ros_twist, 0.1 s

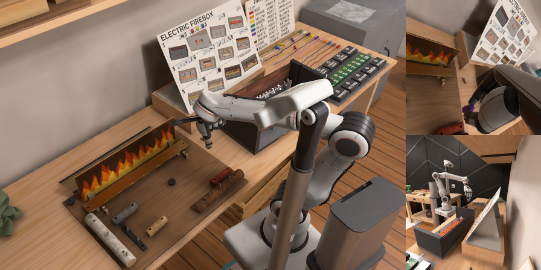R 429 83 200, -9 -10 -99, 89 -46 -4, 6, tips 21 46 176, 23 82 178, 9 65 89, -14 61 80, -31 60 72. Base. Camera -438 666 1199, 61 -40 -68, -54 -84 0

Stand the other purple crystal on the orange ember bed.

twist: {linear: {x: 0.082, y: -0.226, z: 0.017}, angular: {x: 0.00, y: 0.00, z: 0.00}}
gripper: {position: 0.000}
thumb: {thumb_x: 0.000, thumb_y: 0.000, thumb_z: 0.000}
index: {index_x: 0.000, index_y: 0.000, index_z: 0.000}
middle: {middle_x: 0.000, middle_y: 0.000, middle_z: 0.000}
ring: {ring_x: 0.000, ring_y: 0.000, ring_z: 0.000}
little: {little_x: 0.000, little_y: 0.000, little_z: 0.000}
cmd_vel: {linear: {x: 0.000, y: 0.000}, angular: {z: 0.00}}
